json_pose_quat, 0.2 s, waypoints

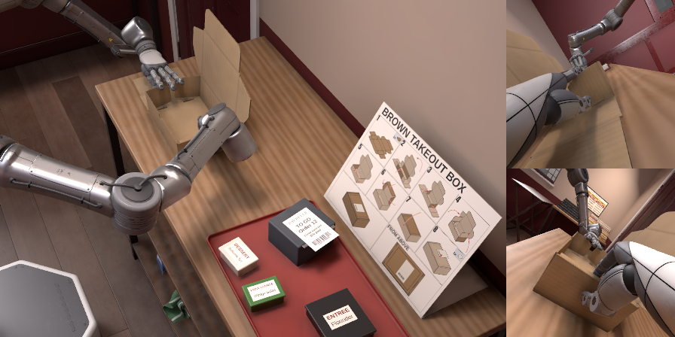R 672 -150 59, 1 42 -91, 3 91 42, 0, tips 17 41 132, 18 64 134, 7 47 73, -11 45 65. L 651 163 -1, -7 -56 -83, -9 83 -55, 61, tips 26 -88 116, 38 -161 96, 6 -170 105, -25 -164 95. Base. Camera 162 -1462 1333, 32 64 -70, 89 -45 -1
{"right": {"position": [0.672, -0.150, 0.059], "rotation": [0.002, 0.017, 0.976, 0.217], "gripper": 0.000, "thumb": [0.017, 0.041, 0.132], "index": [0.018, 0.064, 0.134], "middle": [0.007, 0.047, 0.073], "ring": [-0.011, 0.045, 0.065]}, "left": {"position": [0.651, 0.163, -0.001], "rotation": [0.047, 0.033, -0.955, 0.289], "gripper": 0.061, "thumb": [0.026, -0.088, 0.116], "index": [0.038, -0.161, 0.096], "middle": [0.006, -0.170, 0.105], "ring": [-0.025, -0.164, 0.095]}, "base": [0.000, 0.000, 0.000]}

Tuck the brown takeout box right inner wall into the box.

{"right": {"position": [0.672, -0.147, 0.060], "rotation": [0.003, 0.018, 0.992, 0.125], "thumb": [0.017, 0.058, 0.125], "index": [0.021, 0.045, 0.127], "ring": [-0.011, 0.045, 0.064]}, "left": {"position": [0.650, 0.163, -0.004], "rotation": [0.045, 0.031, -0.955, 0.290], "gripper": 0.060, "index": [0.039, -0.162, 0.092], "ring": [-0.026, -0.165, 0.091]}, "base": [0.000, 0.000, 0.001]}
